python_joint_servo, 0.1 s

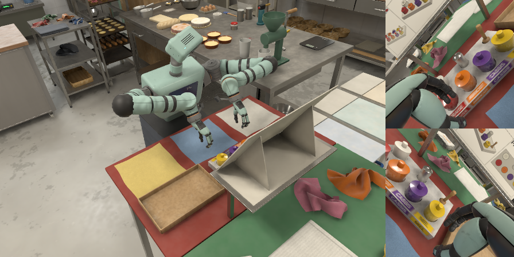R joints 130 66 -99 135 -134 86 -104, 466 -105 956, 0 -1 -100, 100 1 0, 34, tips 12 16 105, 20 63 105, 5 63 105. L joints 101 65 -66 135 103 -112 130, 466 115 954, -1 0 -100, -100 0 1, 34, tips 13 -16 104, 20 -63 106, 5 -62 105. Torso joints 153. Base. Camera 1265 -684 1828, -66 43 -62, 59 80 -7
right.servo_j([2.269, 1.154, -1.725, 2.355, -2.344, 1.505, -1.816])
right.gripper.move(0.034)
right.move_thumb(0.012, 0.016, 0.105)
right.move_index(0.020, 0.063, 0.105)
right.move_middle(0.005, 0.063, 0.105)
left.servo_j([1.771, 1.130, -1.160, 2.356, 1.802, -1.959, 2.262])
left.gripper.move(0.034)
left.move_thumb(0.013, -0.016, 0.104)
left.move_index(0.020, -0.063, 0.106)
left.move_middle(0.005, -0.062, 0.105)
torso.move(0.153)
base.move(0.000, 0.000, 0.000)

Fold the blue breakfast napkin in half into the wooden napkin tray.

right.servo_j([2.267, 1.150, -1.726, 2.351, -2.346, 1.504, -1.815])
right.move_index(0.020, 0.062, 0.105)
left.servo_j([1.766, 1.130, -1.159, 2.355, 1.797, -1.957, 2.257])
base.move(-0.047, -0.008, 0.000)
